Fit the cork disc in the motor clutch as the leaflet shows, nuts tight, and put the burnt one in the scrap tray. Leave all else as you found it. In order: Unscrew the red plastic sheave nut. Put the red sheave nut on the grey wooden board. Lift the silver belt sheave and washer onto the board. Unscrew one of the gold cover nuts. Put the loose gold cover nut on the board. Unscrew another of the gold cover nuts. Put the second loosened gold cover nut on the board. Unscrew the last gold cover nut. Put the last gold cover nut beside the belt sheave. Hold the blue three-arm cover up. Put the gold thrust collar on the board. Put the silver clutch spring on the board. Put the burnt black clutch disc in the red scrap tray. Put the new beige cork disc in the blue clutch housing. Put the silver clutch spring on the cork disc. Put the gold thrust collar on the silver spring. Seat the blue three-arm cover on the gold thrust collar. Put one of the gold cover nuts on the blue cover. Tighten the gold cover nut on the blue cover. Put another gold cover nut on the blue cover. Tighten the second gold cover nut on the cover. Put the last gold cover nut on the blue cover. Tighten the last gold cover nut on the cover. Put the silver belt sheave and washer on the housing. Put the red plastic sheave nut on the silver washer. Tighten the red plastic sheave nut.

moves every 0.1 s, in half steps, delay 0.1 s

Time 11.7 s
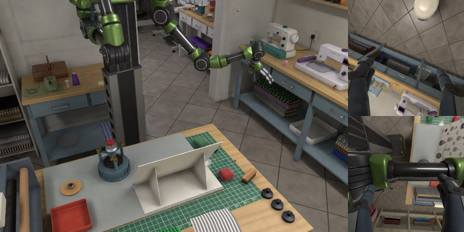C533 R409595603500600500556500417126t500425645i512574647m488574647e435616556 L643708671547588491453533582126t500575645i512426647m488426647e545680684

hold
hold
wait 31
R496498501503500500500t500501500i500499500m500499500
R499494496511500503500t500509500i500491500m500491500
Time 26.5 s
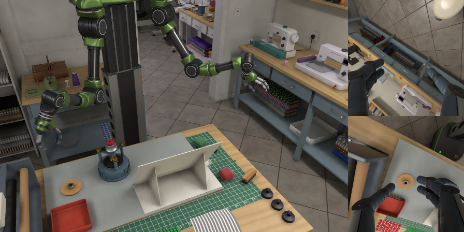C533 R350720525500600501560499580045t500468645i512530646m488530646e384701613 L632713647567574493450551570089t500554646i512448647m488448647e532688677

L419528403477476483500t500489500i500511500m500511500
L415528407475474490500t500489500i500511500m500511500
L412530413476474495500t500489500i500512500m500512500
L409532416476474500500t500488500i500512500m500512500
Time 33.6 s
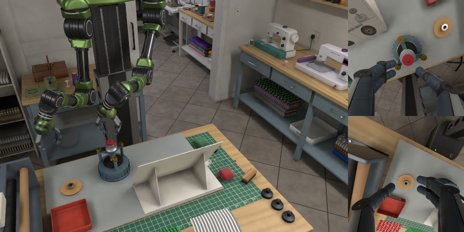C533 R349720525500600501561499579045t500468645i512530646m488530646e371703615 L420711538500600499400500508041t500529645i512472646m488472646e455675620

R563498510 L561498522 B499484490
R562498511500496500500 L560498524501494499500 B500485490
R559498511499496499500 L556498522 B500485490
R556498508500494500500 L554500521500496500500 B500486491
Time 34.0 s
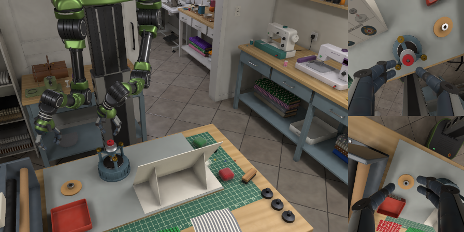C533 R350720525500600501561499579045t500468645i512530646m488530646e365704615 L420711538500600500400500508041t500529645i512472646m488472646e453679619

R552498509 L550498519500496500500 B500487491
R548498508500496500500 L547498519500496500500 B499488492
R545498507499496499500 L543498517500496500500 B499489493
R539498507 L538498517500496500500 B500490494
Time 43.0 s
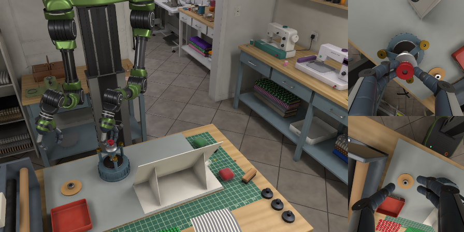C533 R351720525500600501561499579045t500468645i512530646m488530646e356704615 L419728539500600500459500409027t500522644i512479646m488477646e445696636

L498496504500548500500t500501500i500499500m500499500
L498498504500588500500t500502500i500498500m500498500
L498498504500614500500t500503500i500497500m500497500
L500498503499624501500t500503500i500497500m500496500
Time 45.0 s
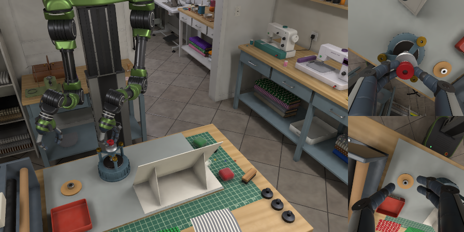C533 R351720525500600501561499579045t500468645i512530646m488530646e356704615 L418728539500600501449501414027t500522645i512479646m488478646e446695635

L500496503497534500500t500502500i500498500m500498500
L500498503499584499500t500503500i500497500m500497500
L500498503500614500500t500504500i500496500m500496500
L500498503500626500500t500504500
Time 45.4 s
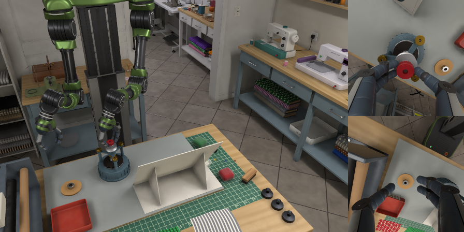C533 R351720525500600501561499579045t500468645i512530646m488530646e356704615 L418728539501600500431501428034t500526645i512475647m488475647e446695634

L500498503499628501500i500497500
L500498503500628503500t500496500i500505500m500504500
L501498504501628501500t500496500i500505500m500505500
L501496504501620501500t500496500i500505500m500505500
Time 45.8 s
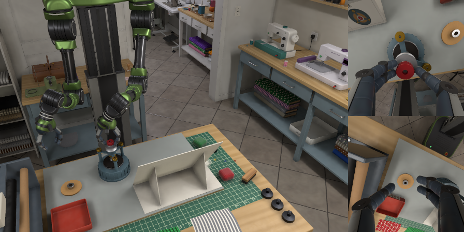C533 R351720525500600501561499579045t500468645i512530646m488530646e356704615 L418728539501600499400501499035t500526645i512475647m488474647e448691625

L501496504501584501500t500496500i500504500m500505500
L500496503501534501500t500498500i500502500m500501500
L500498503500468500500t500494498i500505498m500505498
L501498501500416500500t500489496i500509497m500508497
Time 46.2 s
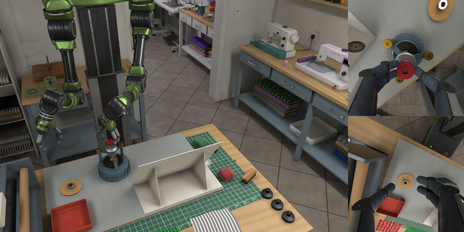C533 R351720525500600501561499579045t500468645i512530646m488530646e356704615 L418728539500600500409500541030t500524645i512478647m488477647e447685617

L501498501500384500500t500489496i500509497m500510497
L501498501500374500500t500488496i500510497m500510497
L501498501499370501500
L501498501499370501500
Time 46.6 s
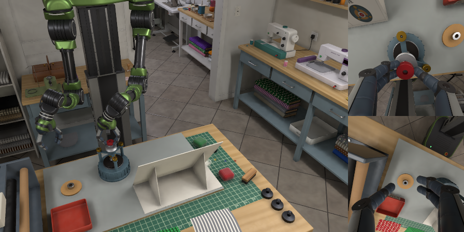C533 R351720525500600501561499579045t500468645i512530646m488530646e356704615 L418728539501600501404501474027t500523644i512479646m488478646e448691626

L501498501497370500500
L501496501497378500500t500492498i500507498m500508498
L500496503497418500500t500497499i500502499m500503499
L499496501497468500500t500501500i500499500m500499500
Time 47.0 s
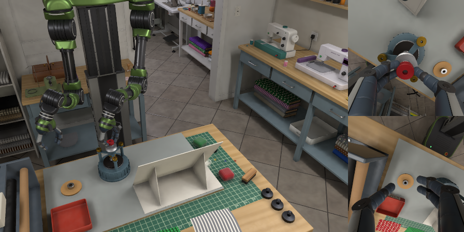C533 R351720525500600501561499579045t500468645i512530646m488530646e356704615 L419728539500600501449501414027t500523645i512479646m488478646e446695634

L500498503497534500500t500502500i500498500m500498500
L500498503499584499500t500503500i500497500m500497500
L500498503499616499500t500504500i500497500m500496500
L500498503500626500500m500497500
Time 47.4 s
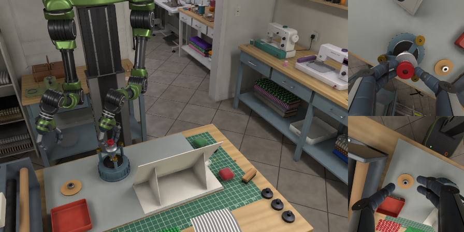C533 R351720525500600501561499579045t500468645i512530646m488530646e356704615 L418728539501600500431501428033t500526645i512476646m488475646e446695634

L500498503500628503500i500497500
L500496503500628503500t500497501i500504500m500504500
L501496504501628501500m500505500
L501496504501620501500t500496500i500505500m500505500
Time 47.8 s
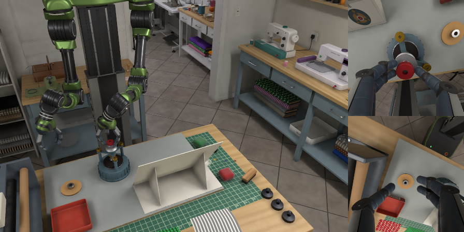C533 R351720525500600501561499579045t500468645i512530646m488530646e356704615 L418728539501600499400501499034t500526645i512475647m488474646e448690625

L501496504501584501500t500495500i500504500m500505500
Lt500497499i500502499m500502499
Lt500492497i500505498m500505498
L501498504t500491497i500506498m500506498
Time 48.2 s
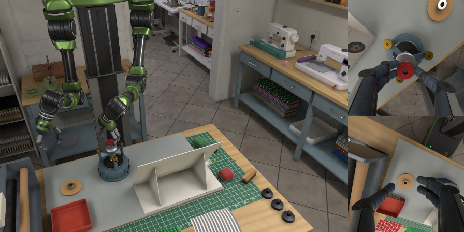C533 R351720525500600501561499579045t500468645i512530646m488530646e356704615 L418728539500600500410500544029t500524645i512478647m488477647e447685617

hold
L500498503500492500500i500507498m500507498
L501498501500456500500
L501498501500414500500
L501498501500384500500
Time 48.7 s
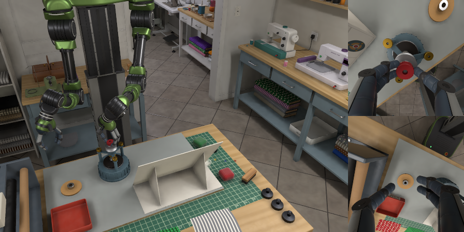C533 R351720525500600501561499579045t500468645i512530646m488530646e356704615 L418728539500600500407500537028t500523645i512479646m488477646e447685618

L501498501500374500500
L501498501499372501500
L501498501497372500500t500490497i500508498m500508498
L501498501497372500500t500489497i500509498m500509498
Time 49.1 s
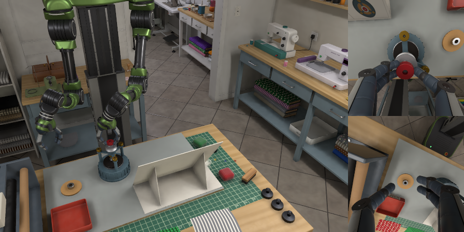C533 R351720525500600501561499579045t500468645i512530646m488530646e356704615 L418728539500600501407501464028t500523645i512479646m488477646e448692628

L501498501497378500500t500491497i500507498m500507498
L500498503497418500500t500497499i500502499m500502499
L500498503497468500500t500501500i500499500m500499500
L500498503500534500500t500503500i500498500m500498500
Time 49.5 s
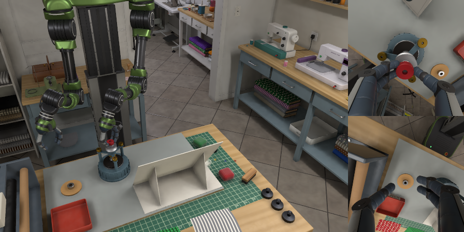C533 R351720525500600501561499579045t500468645i512530646m488530646e356704615 L418728539500600500453500412028t500523645i512478646m488477646e446696635

L498498504500586500500t500504500i500497500m500497500
L500498503500616500500t500504500i500497500m500496500
L500498503499626501500i500497500m500497500
L500498503499628501500t500502500i500497500
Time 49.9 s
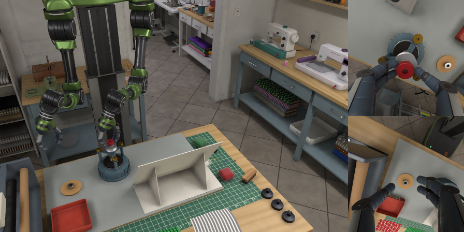C533 R351720525500600501561499579045t500468645i512530646m488530646e356704615 L418728539501600500424501435035t500527645i512475646m488474646e447695633

L501498504500628503500t500497500i500504500m500504500
L501496504501628501500m500505500
L501496504501620501500
L500496503501584501500t500496500i500504500m500505500
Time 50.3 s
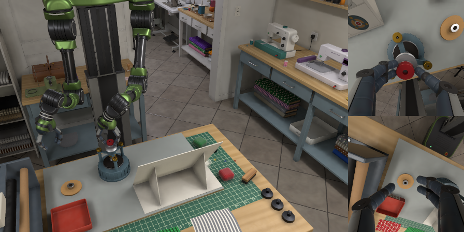C533 R351720525500600501561499579045t500468645i512530646m488530646e356704615 L418728539501600499400501509033t500526645i512476646m488475646e447689622

L498498504501534501500t500500501i500501500m500501500
L501498504500468500500t500496499i500504499m500503499
L501498504500416500500t500491497i500507498m500507498
L503498503500384500500t500488496i500509497m500510497
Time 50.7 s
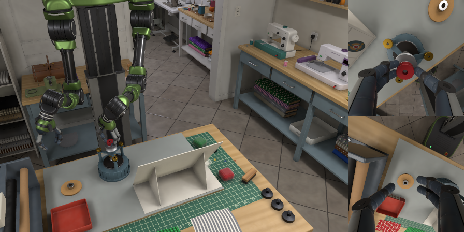C533 R351720525500600501561499579045t500468645i512530646m488530646e356704615 L418728539500600500407500537030t500525645i512478647m488476647e447685618

L501498501500372500500
L500498503499370501500t500488496i500509497m500511497
L500498503499370501500
L500498503499370501500
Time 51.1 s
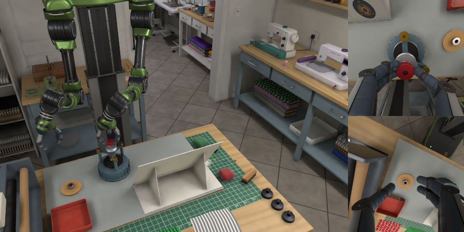C533 R351720525500600501561499579045t500468645i512530646m488530646e356704615 L418728539501600501406501465028t500523645i512479646m488478646e448692628

L500498503499376501500t500491498i500507499m500508498
L500496503496416501500t500497499i500502499m500503499
L499496501497466500500t500501500i500499500m500499500
L497498503497532500500t500502500i500498500m500498500
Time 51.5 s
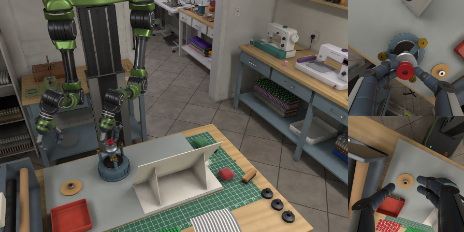C533 R351720525500600501561499579045t500468645i512530646m488530646e356704615 L419728539500600501453501412028t500523645i512479646m488477646e446696635

L498498504500584500500t500503500i500497500m500497500
L498498504500614500500t500504500i500497500m500497500
L500496503499624501500t500503500m500497500
L501498501499628501500i500497500
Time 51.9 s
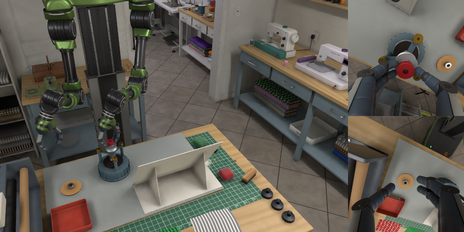C533 R351720525500600501561499579045t500468645i512530646m488530646e356704615 L418728539501600501424501435035t500527645i512476646m488474647e447695633

L501498501500628503500t500497501i500504500m500505500
L500498503501628501500m500505500
L500496503501620501500t500496500m500505500
L500496503501584501500t500495500i500504500m500504500
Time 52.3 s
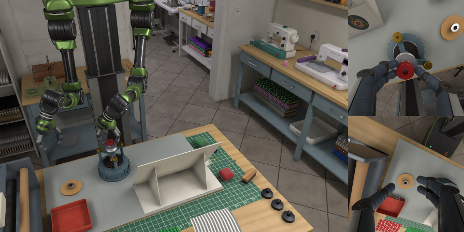C533 R351720525500600501561499579045t500468645i512530646m488530646e356704615 L418728539501600500400501509033t500526646i512477646m488476647e447688622

L500496503501534501500t500497499i500502499m500502499
L501498504500468500500t500493498i500506498m500506498
L501498504500416500500t500492497i500507498m500508498
L501498504500384500500t500491497
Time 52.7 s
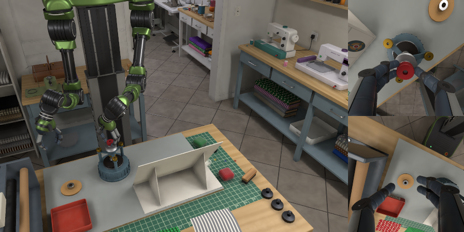C533 R351720525500600501561499579045t500468645i512530646m488530646e356704615 L418728539500600500407500537029t500524645i512478646m488477647e447685618

L501496501499372501500t500491497i500508498m500510497
L500496503499370501500t500489497i500509498m500511497
L500496503499370501500t500488496i500509497m500512496
L500498503499370501500
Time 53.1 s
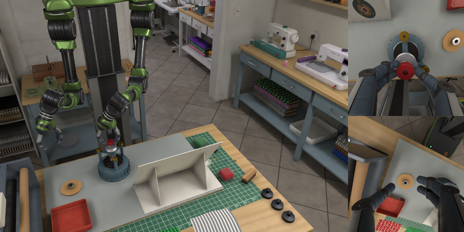C533 R351720525500600501561499579045t500468645i512530646m488530646e356704615 L418728539501600501407501464028t500523645i512479646m488477647e448692628

L500496503497376500500t500491497i500507498m500509497
L499496501497416500500t500497499i500502499m500503499
L499496501497468500500t500501500i500499500m500499500
L497496503497532500500t500502500i500498500m500498500
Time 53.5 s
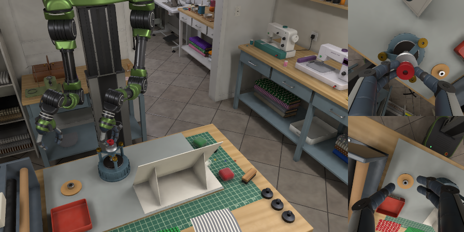C533 R351720525500600501561499579045t500468645i512530646m488530646e356704615 L419728539500600501453501412028t500523645i512479646m488477646e446696635

L498498504497584500500t500503500i500497500m500497500
L500498503500614500500t500504500i500496500m500496500
L501498501500624500500
L501496501499628501500i500497500
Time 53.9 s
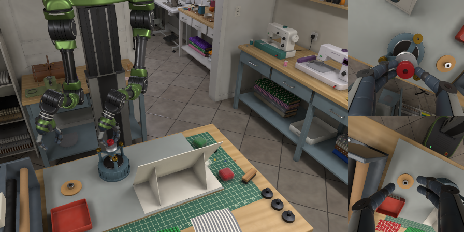C533 R351720525500600501561499579045t500468645i512530646m488530646e356704615 L418728539501600500424501435035t500527645i512475646m488474647e447695633

L500496503500628503500t500496500i500504500m500505500
L500496503501628501500
L501498504501620501500m500505500
L501496504501584501500t500496500i500505500m500505500
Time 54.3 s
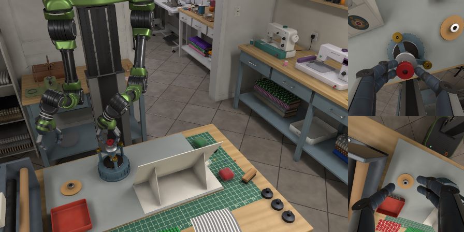C533 R351720525500600501561499579045t500468645i512530646m488530646e356704615 L418728539501600499400501509033t500525645i512476646m488476647e447689622

Lt500501500i500500501m500501500
Lt500496499i500503499m500504499
L500498503500502500500t500491497i500507497m500508497
Lt500487496i500510497m500510497
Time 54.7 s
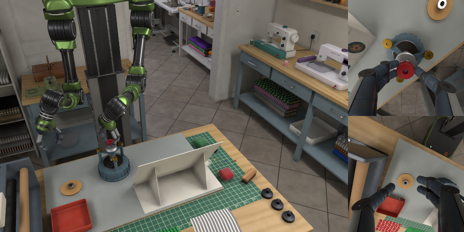C533 R351720525500600501561499579045t500468645i512530646m488530646e356704615 L418727540500600500410500544030t500524645i512477647m488477647e447684617

Lt500489496i500509497
Lt500490498i500508498
Lt500493498i500507498m500507498
L501498501500476500500t500492498m500508498
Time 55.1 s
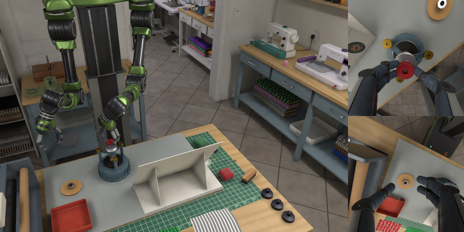C533 R351720525500600501561499579045t500468645i512530646m488530646e356704615 L418728540500600500410500544027t500523645i512478646m488478647e446684617

L501498501500434500500t500491497i500508497m500509497
L501498501500396500500t500492498i500507498m500508498
L501498501499378501500t500493498
L501498501499372501500i500506499m500507498
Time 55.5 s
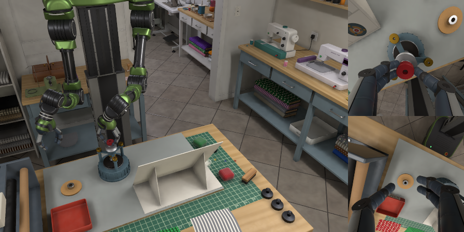C533 R351720525500600501561499579045t500468645i512530646m488530646e356704615 L418728539501600501400501503027t500523645i512479646m488478647e447688621

L501498501499372501500
L501498501499372501500
L501498501497372500500
L500498500497396500500t500496499i500503499m500504499
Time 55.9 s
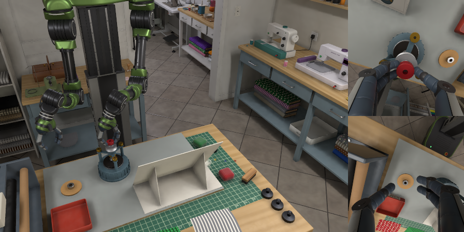C533 R351720525500600501561499579045t500468645i512530646m488530646e356704615 L418728539500600501428500430028t500523645i512479646m488478647e447694632

L500498500497440500500t500499500i500499500m500500501
L500498503500502500500t500502500i500499500m500499500
L500498503500562500500t500503500i500498500m500498500
L500500503500604500500t500504500i500497500m500497499
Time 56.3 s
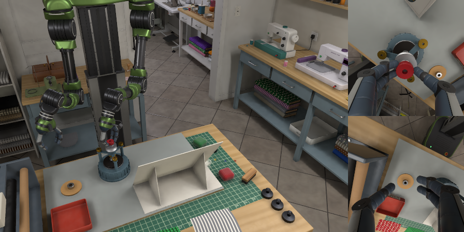C533 R351720525500600501561499579045t500468645i512530646m488530646e356704615 L418727539500600500450500413031t500524645i512476647m488476647e446696636

L500498503500622500500t500504500i500497500m500496500
L500498503500628500500i500497500m500497500
L500498506501628501500i500497500m500498500
L500498506500628503500t500496501i500505500m500506500
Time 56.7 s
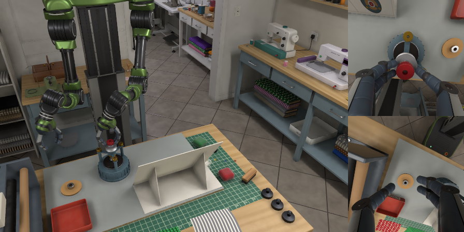C533 R351720525500600501561499579045t500468645i512530646m488530646e356704615 L418728539501600500405501469039t500528645i512473647m488472647e447693629

L500496506501628501500m500506500
L501496504501604501500t500496500m500506500
L500496503501562501500t500499500i500501500m500501500
L500498503501500501500t500494498i500503499m500504499
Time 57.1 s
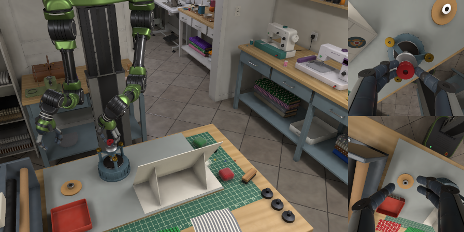C533 R351720525500600501561499579045t500468645i512530646m488530646e356704615 L418728539500600499408501539030t500525646i512477647m488477647e447686619

L500498503501440501500t500490497i500507498m500507498
L501498501500396500500t500489496i500508497m500510496
L501498501500378500500t500492497i500506498m500509497
L501498501499372501500t500491497i500507498m500509497
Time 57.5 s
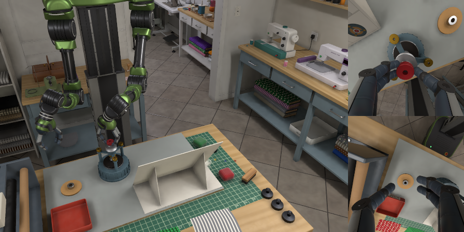C533 R351720525500600501561499579045t500468645i512530646m488530646e356704615 L418728539501600500400501503027t500523645i512479646m488478647e447688621

L500496503499372501500t500490497i500507498m500510497
L500496503499370501500t500488497i500508498m500511497
L500498503497370500500i500509498
L500496503497396500500t500494499i500504499m500506499
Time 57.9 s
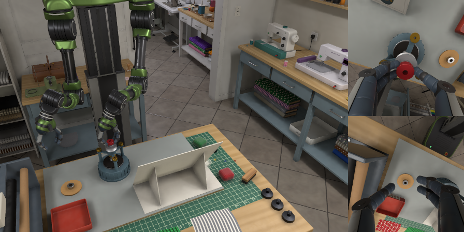C533 R351720525500600501561499579045t500468645i512530646m488530646e356704615 L418728539500600501428501430027t500522645i512479646m488478646e447694632

L500496503497442500500t500501500i500500499m500501500
L500496503497502500500t500502500i500499500m500499500
L500498503499562499500t500503500i500498500m500498500
L500498503500602500500t500504500i500497500m500496500
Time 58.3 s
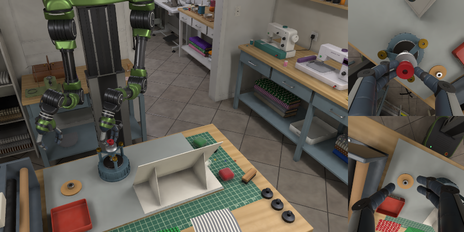C533 R351720525500600501561499579045t500468645i512530646m488530646e356704615 L418727539500600500450500413031t500524645i512477646m488476647e446696636

L500500503500622500500i500497500
L500498503499628501500
L500498503499628501500i500497500m500498500
L501496504501628501500t500496500i500505500m500506499
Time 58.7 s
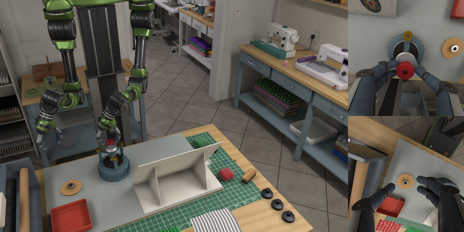C533 R351720525500600501561499579045t500468645i512530646m488530646e356704615 L418728539501600499405501470037t500528645i512474646m488473647e447693629

L501496504501628501500i500505500
L501496504501604501500t500496500
L500498503501562501500t500501500i500501500m500501500
L500498503501500501500t500495499i500503499m500503499
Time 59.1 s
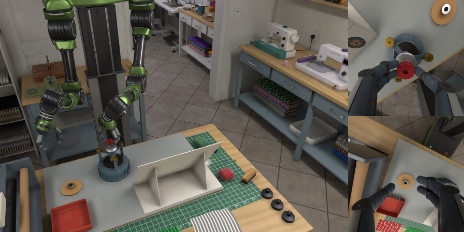C533 R351720525500600501561499579045t500468645i512530646m488530646e356704615 L418727539500600499408500539030t500525645i512478647m488477646e447686619

L500498503500438500500t500491497i500507498m500507498
L501498501500396500500i500506498
L501498501500378500500t500492498i500506499m500508498
L501498501500372500500t500492498
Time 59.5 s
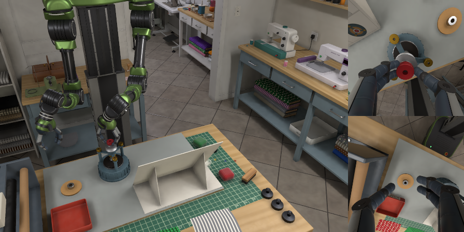C533 R351720525500600501561499579045t500468645i512530646m488530646e356704615 L418727539500600500400500503028t500523645i512479646m488477646e447688622

L501498501499370501500t500490497i500507498m500509497
L500498503499370501500t500489496i500508497m500510497
L500498503497372500500i500509497
L500498503497396500500t500494499i500504499m500505499
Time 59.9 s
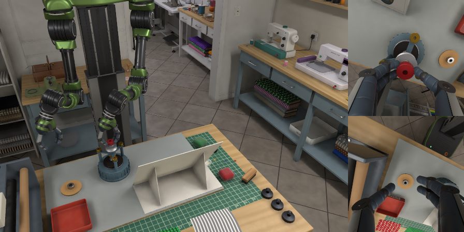C533 R351720525500600501561499579045t500468645i512530646m488530646e356704615 L418727539500600501428501430027t500523645i512479646m488478646e447694632

Lt500500501i500500501m500500501
L500496503497502500500t500502500i500498500m500498500
L498498504499562499500t500503500i500498500m500498500
L500500503500602500500t500504499i500497499m500496499
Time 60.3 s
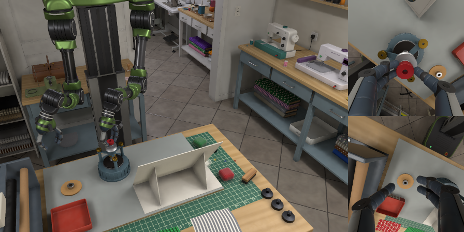C533 R351720525500600501561499579045t500468645i512530646m488530646e356704615 L418727539500600500450500413031t500524645i512477647m488476647e446696636

L500500503500622500500t500504500i500497500
L501498501499626501500t500502500
L500496503499628501500i500497500
L501496504501628501500t500496500i500505500m500504500
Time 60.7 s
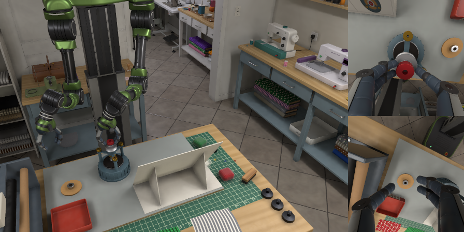C533 R351720525500600501561499579045t500468645i512530646m488530646e356704615 L418728539501600500405501469038t500528645i512474646m488473646e447693629

L500496503501628501500i500505500
L501496504501604501500
L501496504501562501500t500497500i500504500m500504500
Lt500501501i500499500m500504501
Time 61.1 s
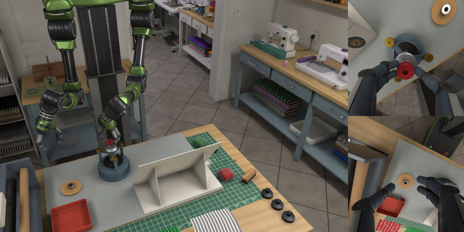C533 R351720525500600501561499579045t500468645i512530646m488530646e356704615 L418727539500600499408500539031t500525645i512478647m488476646e447686618

L501498504t500501500i500501500m500499500
Lt500495499i500505499m500502499
Lt500490497i500508498m500506498
L500500503500476500500t500492498
